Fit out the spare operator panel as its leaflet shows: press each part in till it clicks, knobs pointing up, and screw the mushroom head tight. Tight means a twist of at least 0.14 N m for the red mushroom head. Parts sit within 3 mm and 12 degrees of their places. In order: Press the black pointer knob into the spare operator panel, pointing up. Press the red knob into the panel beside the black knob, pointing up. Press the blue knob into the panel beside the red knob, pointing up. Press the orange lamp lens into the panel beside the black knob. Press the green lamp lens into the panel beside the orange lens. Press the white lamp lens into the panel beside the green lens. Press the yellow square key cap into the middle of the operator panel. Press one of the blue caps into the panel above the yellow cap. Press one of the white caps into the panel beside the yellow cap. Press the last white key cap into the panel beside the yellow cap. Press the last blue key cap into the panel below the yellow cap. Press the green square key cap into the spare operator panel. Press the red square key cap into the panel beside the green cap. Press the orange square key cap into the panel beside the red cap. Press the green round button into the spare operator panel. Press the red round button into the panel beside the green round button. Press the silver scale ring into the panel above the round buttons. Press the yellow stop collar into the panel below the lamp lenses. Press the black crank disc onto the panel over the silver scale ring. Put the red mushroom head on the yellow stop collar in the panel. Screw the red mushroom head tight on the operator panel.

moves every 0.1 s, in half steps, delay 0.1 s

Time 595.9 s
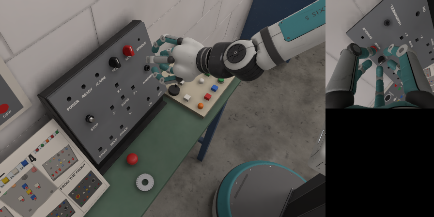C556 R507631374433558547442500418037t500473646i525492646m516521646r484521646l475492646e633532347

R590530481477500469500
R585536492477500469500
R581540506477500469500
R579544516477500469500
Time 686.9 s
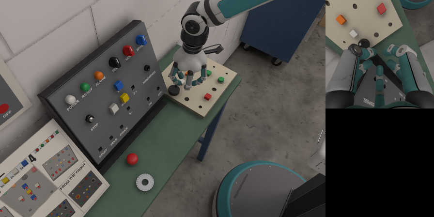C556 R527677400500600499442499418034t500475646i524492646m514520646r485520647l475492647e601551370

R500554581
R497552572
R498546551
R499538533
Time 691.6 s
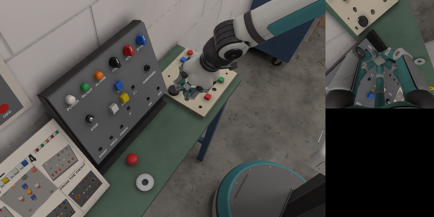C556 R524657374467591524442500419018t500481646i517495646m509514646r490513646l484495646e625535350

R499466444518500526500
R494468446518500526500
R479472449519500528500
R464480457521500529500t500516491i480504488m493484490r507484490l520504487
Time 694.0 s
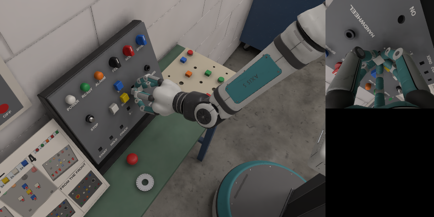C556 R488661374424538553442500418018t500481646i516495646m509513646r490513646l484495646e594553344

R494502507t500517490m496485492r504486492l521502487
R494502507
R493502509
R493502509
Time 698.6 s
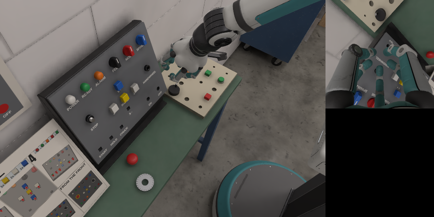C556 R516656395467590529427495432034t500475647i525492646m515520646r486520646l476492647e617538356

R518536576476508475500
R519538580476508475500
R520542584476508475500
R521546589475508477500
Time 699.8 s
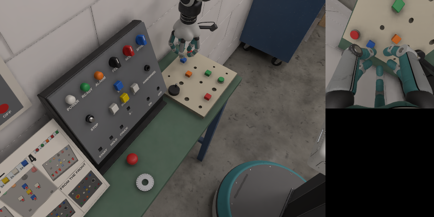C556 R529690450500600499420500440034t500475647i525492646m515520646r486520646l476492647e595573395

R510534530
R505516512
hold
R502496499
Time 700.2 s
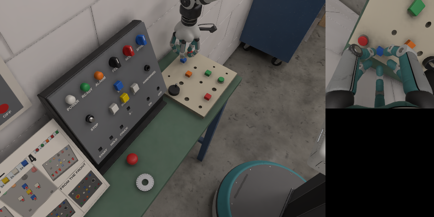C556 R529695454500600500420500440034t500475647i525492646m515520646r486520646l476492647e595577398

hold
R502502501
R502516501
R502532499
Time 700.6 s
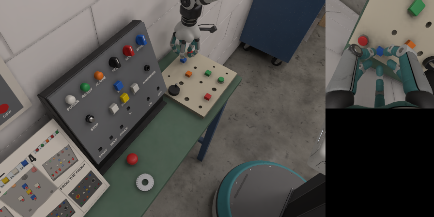C556 R530696454500600500420500440034t500475647i525492646m515520646r486520646l476492647e594577398

R502538499
R502538499
R502528499
R502516499
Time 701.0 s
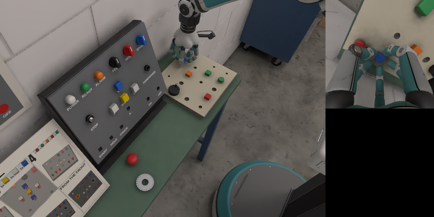C556 R530705454500600500420500440034t500475647i525492646m515520646r486520646l476492647e593582400

R502504501
R502500501
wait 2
Rt500502500i499500500m499500500r501499500l502501500
Rt500506500i495501500m497497500r503496500l505502500
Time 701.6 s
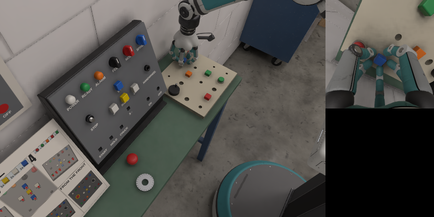C556 R529705454500600500420500440034t500475647i524492646m515520646r486520646l476492647e592583400

Rt500509500i492502500m495494500r505494500l508503500
Rt500505500i490503500m494492500l505502500
Rt500505500i496502500m498497500l505502500
Rt500501499i499501499r500499499l502501499
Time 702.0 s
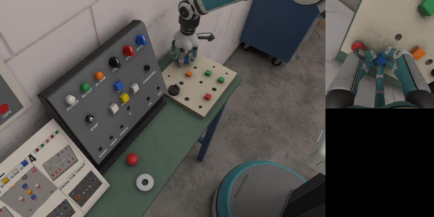C556 R529705454500600500420500440022t500482647i518494648m511516647r489515647l481494647e593582400

Rt500507496i491503494m495493495r505492495l511503494
Rt500512493i483506490m490486490r510486490l518505489
Rt500512493i482506489m489485489r511486490l518505489
Rt500509495i486505492m492488492r508491493l514504492
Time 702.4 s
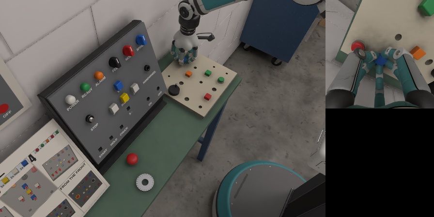C556 R529705454500600500420500440018t500484646i518494646m510515646r490513645l483495646e593583400

Rr508492494l513503493
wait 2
R502476499
R502450494
R498430479
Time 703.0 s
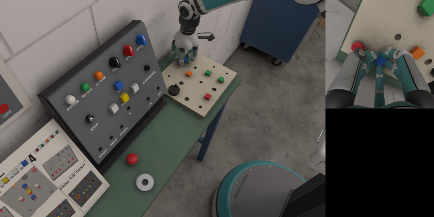C556 R530704454500600500420500440018t500484646i518494646m510515646r490513645l483495646e593581400

R495424459
R492422438i485504492m493487492r509493494
R490426425t500509495i484504491m492486491r510492493l514503492
R488432418
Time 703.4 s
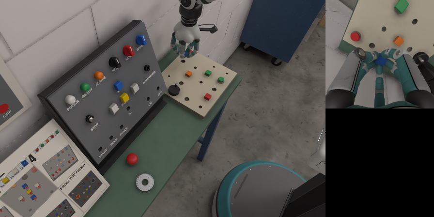C556 R528688445500600500420500440018t500484646i518494646m511515646r490513645l483495646e596569393

R489436414t500511494i482506489m490485490r511490492l516503491
R488442409t500513493i480507488m489484489r512489491l518503490
R486446407i479507487m489483488r512488491l519504489
R487452405503500505500t500511494i482506489m490485490r511491493l516502491
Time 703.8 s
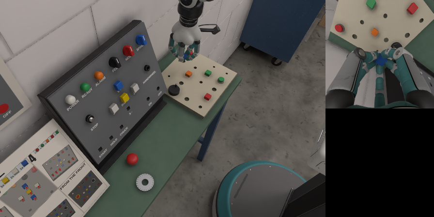C556 R525674426500600501420500440018t500484646i518494646m511515646r490513645l483495646e599557381

R489456406509500513500t500512493i480506488m489483488r512489491l518503490
R490460408514500523500t500508496i485505492m492487492r509494495l513501494
R490464410519500528500
R490472416521500529500i485505491l513501493
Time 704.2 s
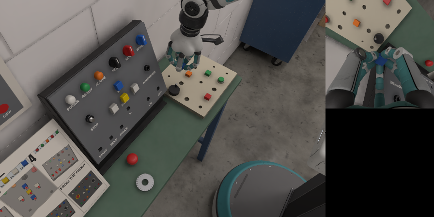C556 R521665406490599508420497440018t500484646i518494646m511515646r490513645l484495646e606546367

R490478423521500529500t500509495
R490482431517500528500
R490484437515500527500
R492488446516500523500
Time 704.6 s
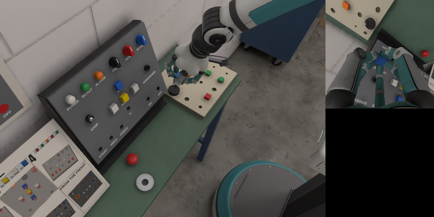C556 R518659387467591524422488439018t500484646i518494646m511515646r490513645l484495646e617538354

R493492450515500521500
R492494454513500520500
R491494456513500520500i484505491l513500494
R489496456513500520500
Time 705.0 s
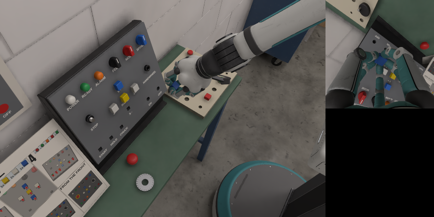C556 R515658378455583533424483437018t500484646i518494646m511515646r490513645l484495646e619537350

R488498453513500520500
R484502452515500521500
R476506446518500526500
R465514440521500531500
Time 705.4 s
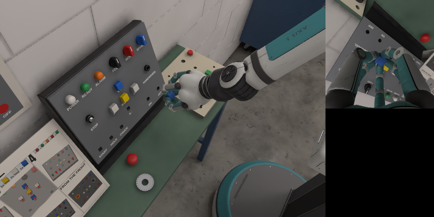C556 R511658366442570542427479435018t500484646i518494646m511515646r490513645l484495646e615539343

R448526446520500533500t500510494i482506489m491486490r511494494l514499492
R437536464521500531500t500512494i480507488m490484489r512492493l516500491
R434542492519500528500t500513492i478507486m489483487r513490491l518500489
R438540514516500525500l518500490
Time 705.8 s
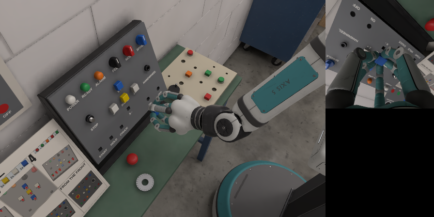C556 R500663356430550550432474432018t500484646i518494646m511515646r491513645l484495646e602548337

R452530524508500515500
R468518524503500505500m489483488
R487506517501500502500
hold
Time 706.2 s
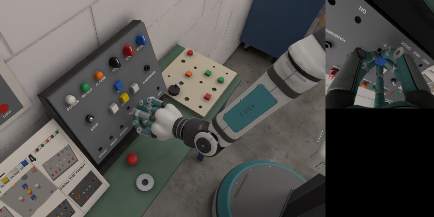C556 R489670360425538554435471430017t500484646i518494646m511514645r491513645l484495645e589559336

hold
hold
R496500505r513492492l517499491
R489502509
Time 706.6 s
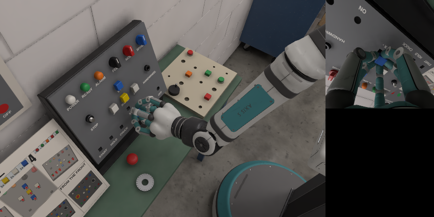C556 R488670360425538554435471429017t500484646i518494646m511514645r491513645l484495645e589560336

R486504513
R486504513
R491504510
R494502507
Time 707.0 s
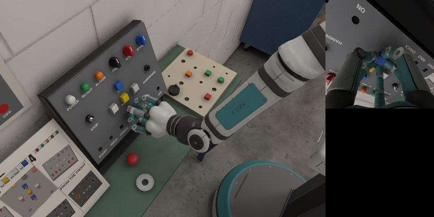C556 R485672363425538554435471429017t500484646i518494646m511514645r491513645l484495645e586562337

R494502507l517498491
R494502507
R489504509
R489504509
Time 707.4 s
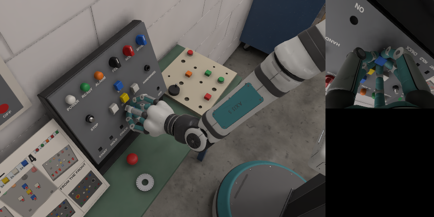C556 R483672364425538554435471429017t500484646i518494646m511514645r491512645l484495645e586563338

R494502507
R495502505t501514493i478507486r513493493l517498492
hold
R495502505
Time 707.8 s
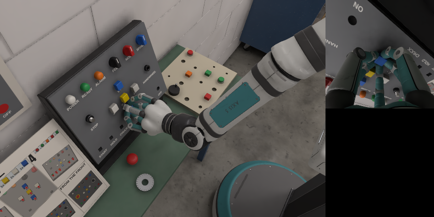C556 R482673365425538554435471429017t500484646i518494646m510514645r490512645l484495646e585564338

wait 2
R499500502
R504498499
R504498499t501514492m489482487r514494492l517497491
hold
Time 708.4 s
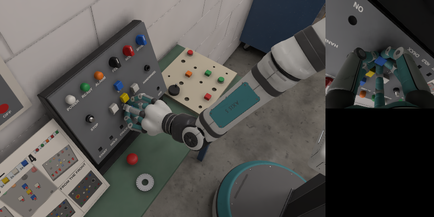C556 R482673365425538554435471430017t500484646i518494646m510514645r490513645l484495646e585564338

hold
Rt500507496i488504494m494491494r506496497l509499496
R502498501t500500501i499500500m499500500r500500501l500500501
Rt500499500i501500500m500501500r500501500l499500500
Rm501500500r500501500
Rt500500499i500500499m501500499r500501499l500499499
Rt500499499i501500499m501500499r500502499l499499499
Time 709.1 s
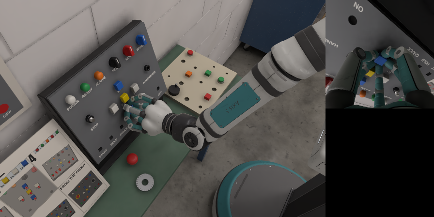C556 R482673365425538554435471429021t500482646i520493646m511516646r489513646l482495646e585563338

Rt500497500i503499500m502502500r499503500l497498500
Rt500497500i503499500r499503500l497498500
R505496497i502500500
R520490489501500498500t500494500i503499500m502503500r498503500l496499500
R539480478499498496500t500496500i502500500r498503501
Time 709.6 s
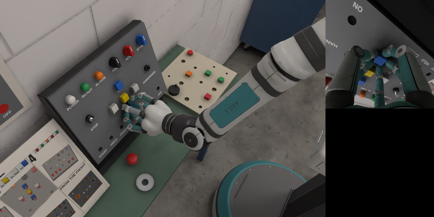C556 R482673364425538554435471429026t500479646i522492646m513518646r488516645l479493646e585563338

R558468464493496488500m501502500r498503501
R572460456487494478500m501501501
R578460459485492471500
R580464466484492467500i500500501r499501501l499499501
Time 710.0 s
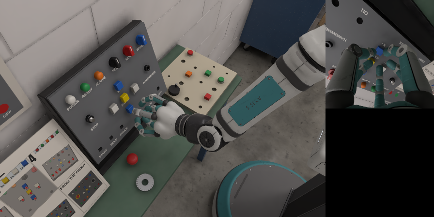C556 R496666356428550548435475429034t500475646i524492646m515520646r486519646l476493646e600549337

R579468476483492464500
R577470486482492466500
R571478499484492469500
R566484508485494471500
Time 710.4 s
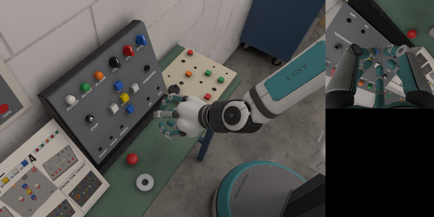C556 R513660351440571537434483427035t500475646i524492647m515520646r485520647l475492647e618538341

R560490517485494471500
R553496527487494473500
R547500534486494475500
R542504536488494476500
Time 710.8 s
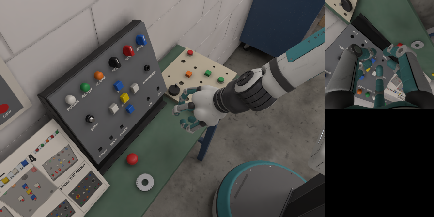C556 R525659355455585527434489425035t500475646i524492647m515520646r485520647l475492647e627534345

R538506542488494476500
R537508546488492476500
R538512556487492472500
R538516565484492469500
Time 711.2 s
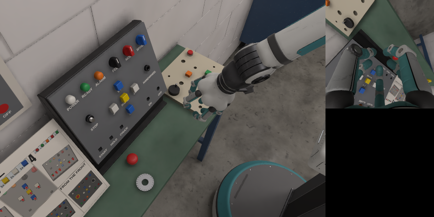C556 R533661363468593518436493423035t500475646i524492647m515520646r485520647l475492647e628534348

R537522575482492468500
R537526585484492469500
R536532593487492473500
R533536596489494478500
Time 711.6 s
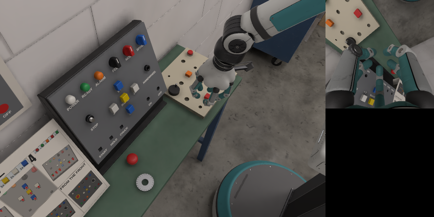C556 R541666379490599505440498420035t500475646i524492647m515520646r485520647l475492647e622536356

R533538598495496488500
R531538598
R529540597
R525542596
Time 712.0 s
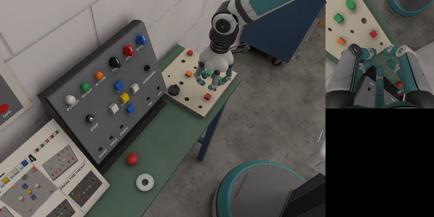C556 R548675400500600499442499418035t500475646i524492647m515520646r485520647l475492647e614542367

R521544597
R521546597
R519546590
R517544580
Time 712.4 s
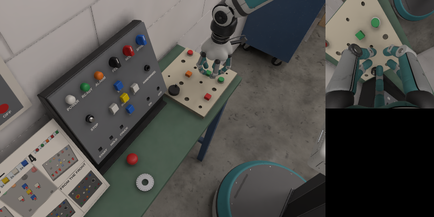C556 R552685421500600499442499418035t500475646i524492647m515520646r485520647l475492647e610549380

R513538560
R508532539
R505518520
R503506505
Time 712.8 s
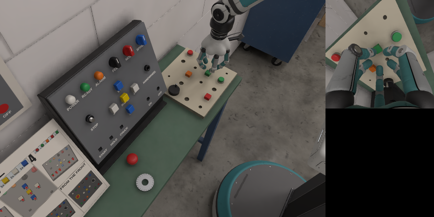C556 R555695435500600499442499418035t500475646i524492647m515520646r485520647l475492647e607557390

hold
hold
hold
hold
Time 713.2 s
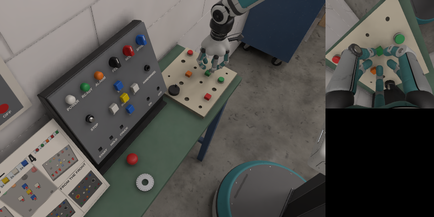C556 R555695436500600500442500418035t500475646i524492647m515520646r485520647l475492647e607557390

R502514501
R502530501
R502540501501500498500
R502538499
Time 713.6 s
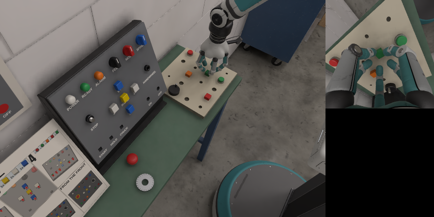C556 R555699436500600500442500418035t500475646i524492647m515520646r485520647l475492647e605559391

R502528499
R502516501
hold
R502500501
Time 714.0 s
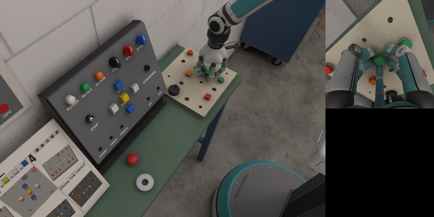C556 R555705436501600500442500418035t500475646i524492647m515520646r485520647l475492647e602563393

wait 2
Rt500503501i496501500m498498501r503497500l504502500
Rt500506501i493502500m496495501r505494500l507503500
Rt500509500i494502500m494492500r504495500l507503500
Rt500506499i494502499m496495499r504495499l506502499
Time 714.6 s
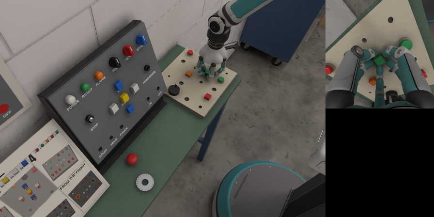C556 R555705436501600500442501418024t500480647i519494647m512517648r488516647l480494647e602563393

Rt500502499i498501499r502498499l502500499
Rt500506496i491503495m494492494r506491494l508502495
Rt500512493i484505490m490485490r511485490l515505491
Rt500516491i479507487m488482487r513482487l519507488
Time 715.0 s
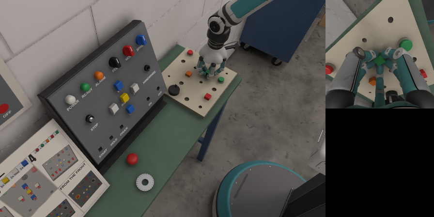C556 R555705436501600500442501418020t500481646i517494646m510515646r490514646l484495646e602563393

Ri481506488r511483488l518506489
Rm490483489
hold
Rr509483489
hold
R502486499
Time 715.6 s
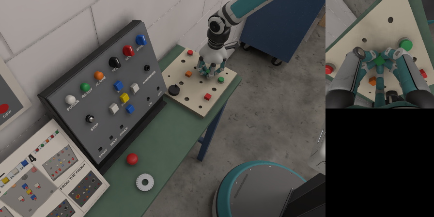C556 R555705436501600500442501418019t500482646i517495646m509514646r491514646l484495645e602563393

R502466499
R496444491
R489428474i481505489m492483489
R476426452
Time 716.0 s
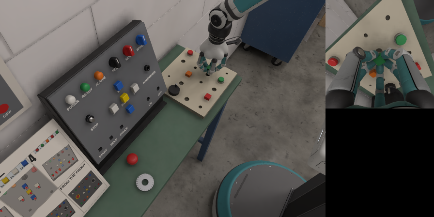C556 R554697434500600500442501418019t500482646i517495646m509514646r491514646l484495645e605559390

R465434432
R458448420
R453458414
R450468411m492483489r508483489l517505490
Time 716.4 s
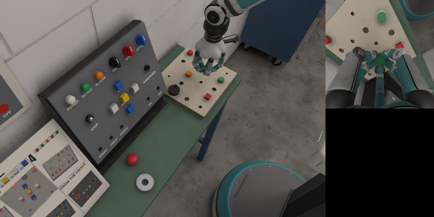C556 R546683419501600501442501418019t500482646i517494646m509514646r491514646l484495645e607551380

R450474409
R450476409
R450480409
R450484409500500506500
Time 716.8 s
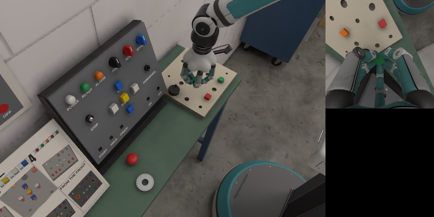C556 R534678399501600501442501418019t500482646i517494646m509514646r491514646l484495645e605548369

R450486409506500514500
R453486408513500520500m493482489r507482489l518504490
R452486410518500526500
R455490417521500531500
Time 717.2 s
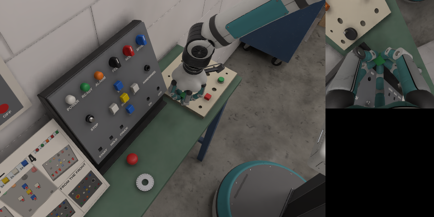C556 R521675376487599510442501418018t500481646i517494646m510514646r491513646l484495646e604546356

R459492424521500531500
R463494430519500528500
R466494437517500528500
R468496443518500526500
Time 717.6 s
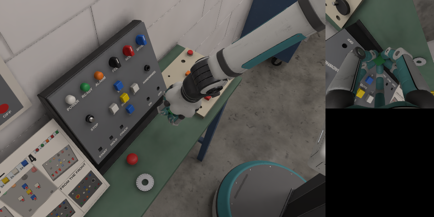C556 R512674363469592523442501418018t500481646i517494646m509513646r491513646l484495646e605545349

R467496445518500526500t500517491i481505489m494483490r506483490
R465498445518500526500
R462498442517500528500
R457498438519500530500
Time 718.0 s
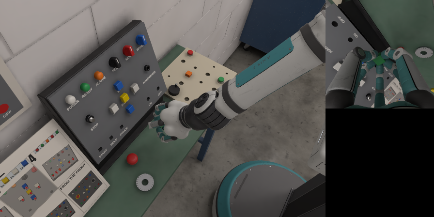C556 R504674350453581535442501418018t500481647i517494646m510513646r491513646l484495646e602547340

R452498435520500533500
R450500434522500533500
R441500434522500533500
R435504436522500533500
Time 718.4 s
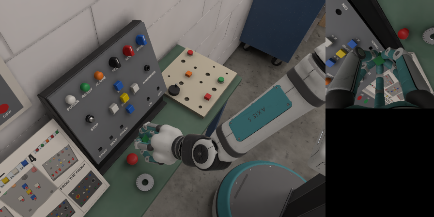C556 R492673336436562546442501419018t500481647i517495646m509513646r491513645l484495646e595554329

R428510447521500529500t500518490i481504489m495484491r505484491l518504489
R424516467518500526500
R433518488511500520500
R448518506506500510500
